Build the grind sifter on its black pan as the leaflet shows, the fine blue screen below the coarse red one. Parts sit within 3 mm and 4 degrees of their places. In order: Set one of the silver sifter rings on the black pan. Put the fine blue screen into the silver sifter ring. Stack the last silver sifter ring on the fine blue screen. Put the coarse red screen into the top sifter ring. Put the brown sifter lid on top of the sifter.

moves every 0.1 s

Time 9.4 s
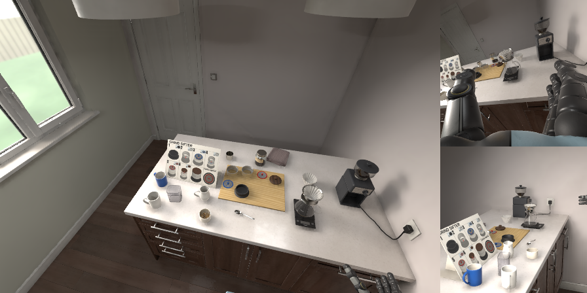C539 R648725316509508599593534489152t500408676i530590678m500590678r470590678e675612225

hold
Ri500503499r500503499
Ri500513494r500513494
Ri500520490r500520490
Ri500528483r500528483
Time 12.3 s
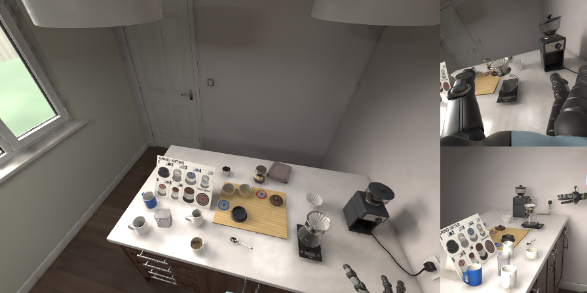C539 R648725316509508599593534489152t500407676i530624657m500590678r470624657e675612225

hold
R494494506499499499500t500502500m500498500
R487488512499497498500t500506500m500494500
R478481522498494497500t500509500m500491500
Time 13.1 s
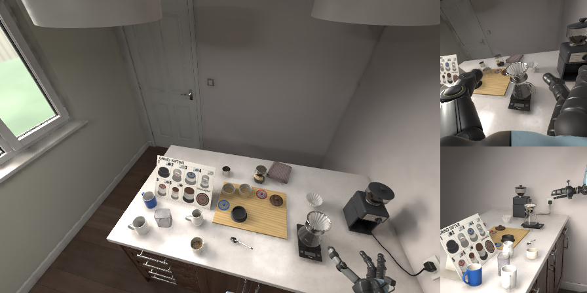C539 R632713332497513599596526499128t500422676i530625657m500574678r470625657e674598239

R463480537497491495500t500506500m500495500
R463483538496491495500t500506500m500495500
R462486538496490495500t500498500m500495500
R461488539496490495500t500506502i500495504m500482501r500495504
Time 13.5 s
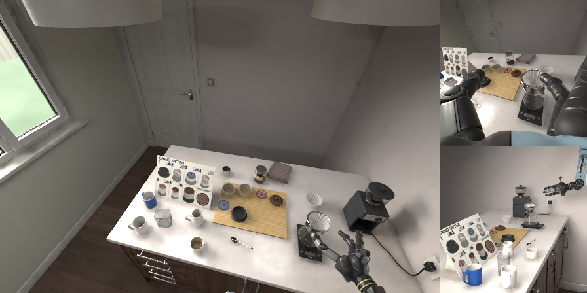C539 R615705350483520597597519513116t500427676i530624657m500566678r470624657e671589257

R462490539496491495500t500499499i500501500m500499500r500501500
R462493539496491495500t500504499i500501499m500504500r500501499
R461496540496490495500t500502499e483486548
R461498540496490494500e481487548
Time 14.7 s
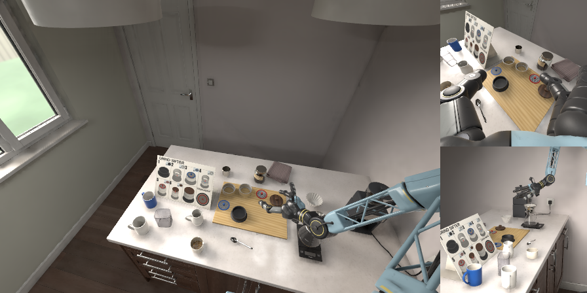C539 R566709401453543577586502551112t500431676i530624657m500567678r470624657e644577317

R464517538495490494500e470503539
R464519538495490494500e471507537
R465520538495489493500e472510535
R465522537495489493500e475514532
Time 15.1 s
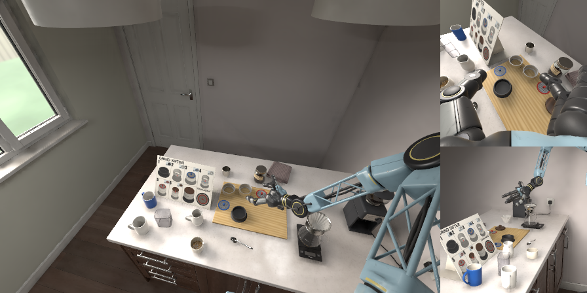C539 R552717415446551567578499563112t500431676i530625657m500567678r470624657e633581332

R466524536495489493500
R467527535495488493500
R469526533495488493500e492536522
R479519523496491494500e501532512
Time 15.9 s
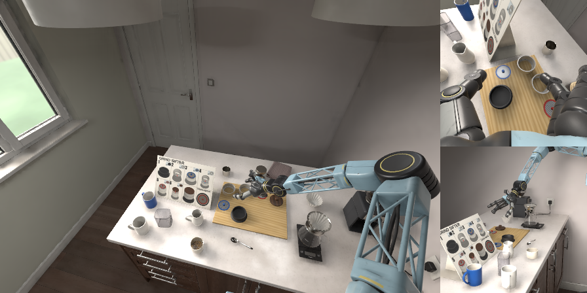C539 R534733434440565547560498580112t500431676i530625657m500567678r470624657e633606343

R498507509500499498500e491504508
R494506508500497498500e476488516
R493507506498497498500e470483518
R494507506498497498500
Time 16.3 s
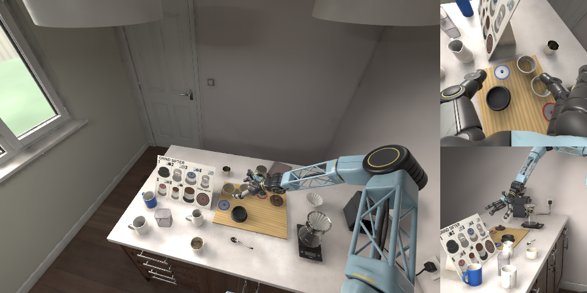C539 R532736437440567544557497582112t500431676i530625657m500567678r470624657e626604348

R494509507498497498500
R492512509498495497500e453483523
R488515512497493496500e447488525
R487518513497493495500e449495523
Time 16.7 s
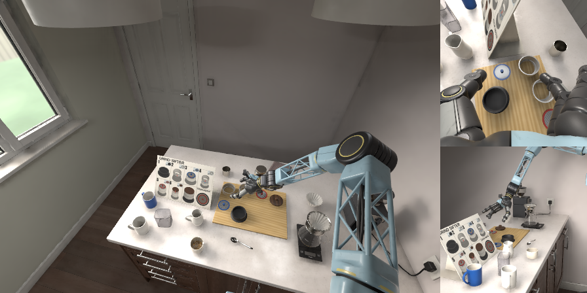C539 R528741442440571537550498586112t500431676i530625657m500567678r470625657e608599357

R489518514497493495500e453503521
R486519522497493496500e456513520
R482523532497494496500e452523521
R480525540e450529520
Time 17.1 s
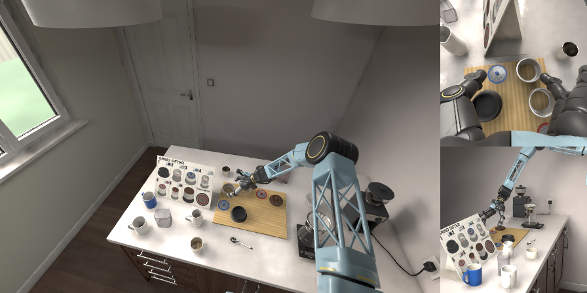C539 R521750452441576527541499591112t500431676i530625657m500567678r470625657e588604367

R480522543500499498500e456534517
R485515534e469530512
R491510522e482520506
R496506512e492510502
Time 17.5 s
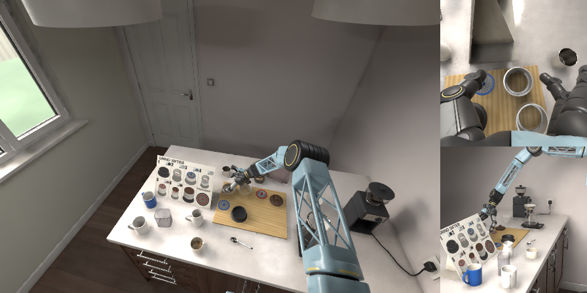C539 R516756464441576527541500591112t500431676i530625657m500567678r470625657e573616372

R498503505
R499501502
hold
hold
hold
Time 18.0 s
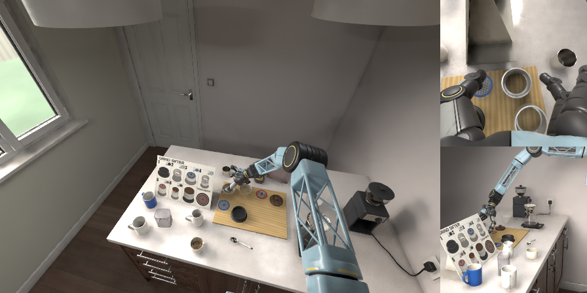C539 R515757466441576528541499591112t500431676i530625657m500567678r470625657e572618372

R503507503t500503500m500497500
R506517506t500502500
R507528505t500510501i500496504m500485501r500496504
R505533504t500502500i500501500m500499500r500501500
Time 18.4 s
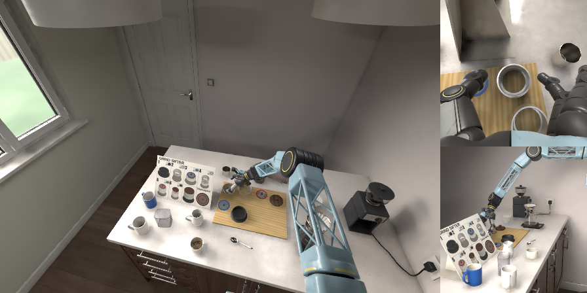C539 R517765468441576527541499591100t500436676i530624658m500559679r470624658e572625373

R503531502t500502500i500500501m500496500r500500501
R501525501i500501499m500504499r500501499
R501519500
R500514499
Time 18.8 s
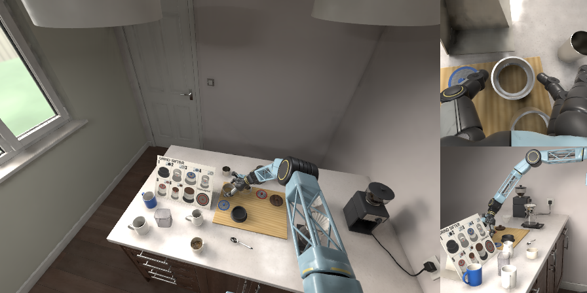C539 R517775468441576527541499591102t500435676i530624658m500561678r470624658e571636373

R500508499
hold
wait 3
Rt500503500m500498500
Rt500506500m500495500
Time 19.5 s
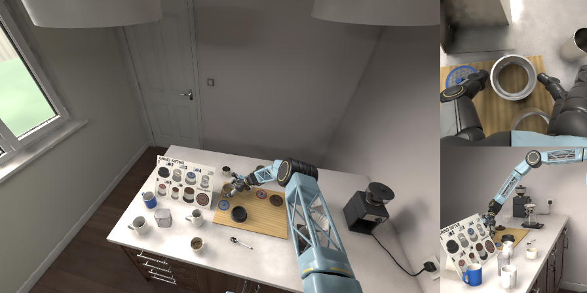C539 R517777468441576528541499591102t500436676i530624657m500561678r470624657e571638373

Rm500495500
Rm500495500
Rm500495500
Rm500495500
Rt500502500
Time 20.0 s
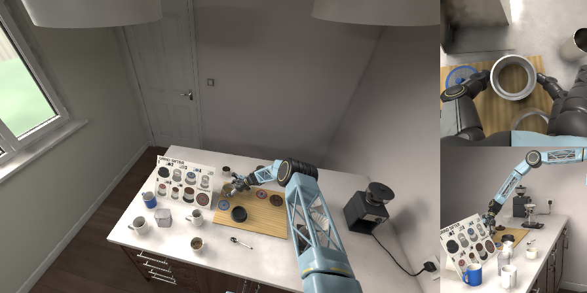C539 R517777468441576528541499591090t500441676i530624657m500555678r470624657e571638373

Rt500503500m500501500
Rt500504500m500501500
Rt500503500i500499500m500492500r500499500
Rt500512499i500495504m500478498r500495504
Rt500520498i500493506m500466495r500493506
R500498500t500519498i500492506m500470495r500492506
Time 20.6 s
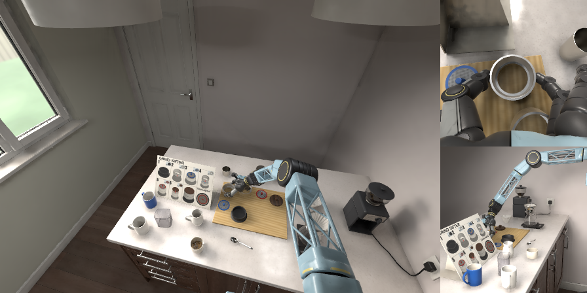C539 R517777468441576528541499591085t500443676i530620660m500552678r470620660e571638373

R501491499t500517498i500492506m500474496r500492506
R502481497500501500500t500513499i500492506m500479497r500492506
R504472488500505500500t500510500i500492505m500484499r500492505
R505468478500509500500t500507500i500492505m500488499r500492505
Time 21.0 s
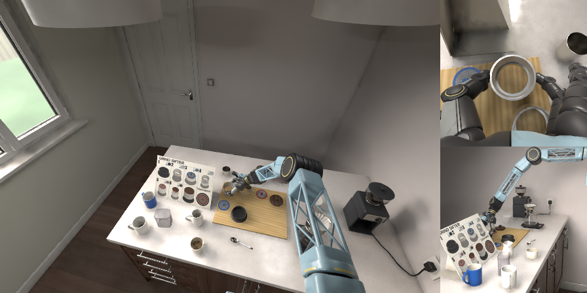C539 R518770466442576530544498590085t500444676i530611668m500552678r470611668e575629372

R507473473500511500500t500506500i500492505m500490499r500492505e535460491
R507483473500511501500t500506500i500492505r500492505e537475489
R506491474499511501500i500492505m500489499r500492505e546491486
R506494477499510500500t500508500i500493504m500487499r500493504
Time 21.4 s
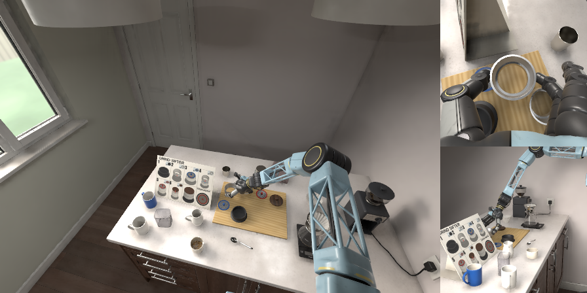C539 R521762457447576538557498582086t500443676i530602673m500553678r470602673e592618368

R505496479499509500500
R504498480499508501500
R503498482500508501500e557541473
R505499478500510500500e556548467
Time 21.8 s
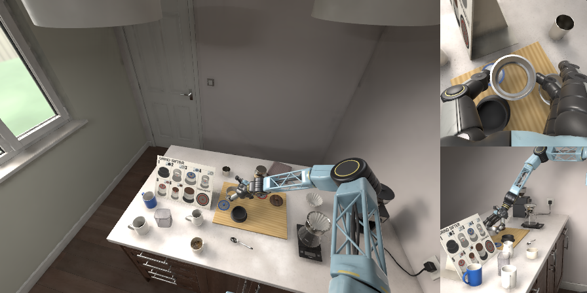C539 R523761447454577545569499572086t500443676i530597676m500553678r470597676e617630357

R507499473500513500500e549549466
R508500470501515501500e541547466
R508504468501516501500
R507507470500514501500
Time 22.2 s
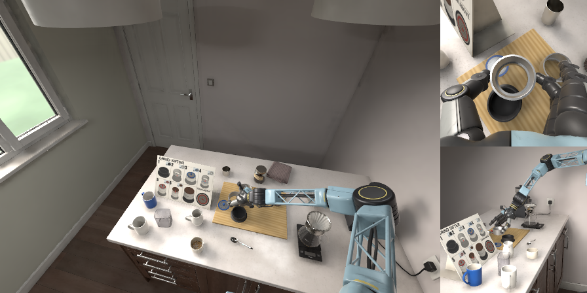C539 R527761435465576554583499556086t500443676i530597676m500553678r470597676e634649343

R506506477500510500500
R503505486500505500500
R501505492500502500500
hold
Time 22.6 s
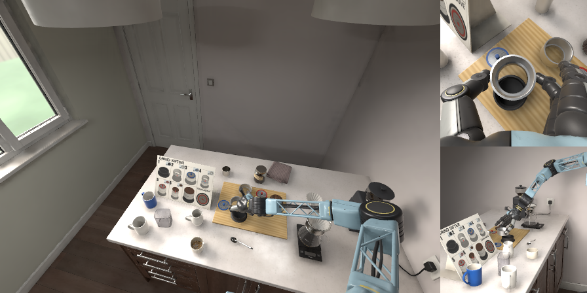C539 R529763429470576557588499548086t500443676i530597676m500553678r470597676e639658337

hold
hold
R503502492
R506503485e510509487
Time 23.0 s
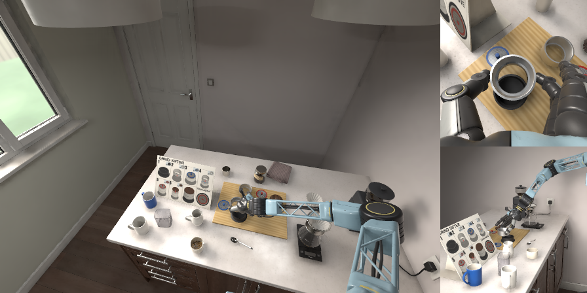C539 R529764428470576557588499548086t500443676i530597676m500553678r470597676e639659336

R509506480e513511483
R508509481
R505511488
R500511495
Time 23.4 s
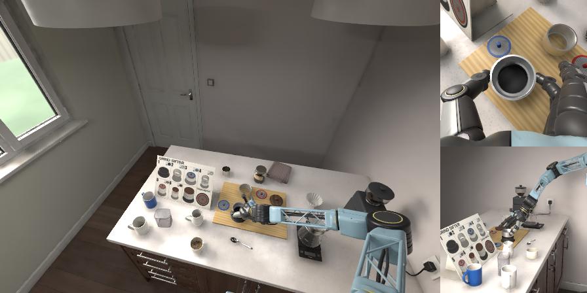C539 R532767420470576557588499548086t500443676i530597676m500553678r470597676e643663331

R500509500
R500508500
R500506499
hold
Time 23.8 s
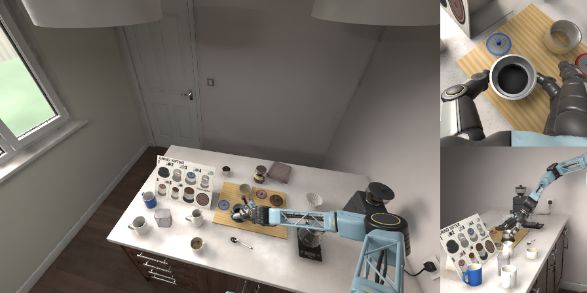C539 R532770420470576558588499548086t500443676i530597676m500553678r470597676e643666330

hold
R500500499501500501500
R500498499503500501500
R500496499504500501500
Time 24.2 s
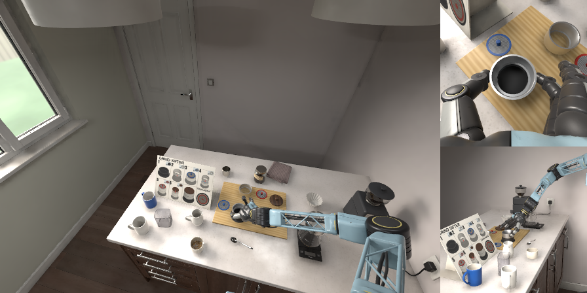C539 R532770420469574559588498548086t500443676i530597676m500552678r470597676e644667328

R500495499504500502500e504503494
R500496500503500502500e503497498
R500498500502500501500t500507500m500488499e502498499
R500498500502500501500e501501498
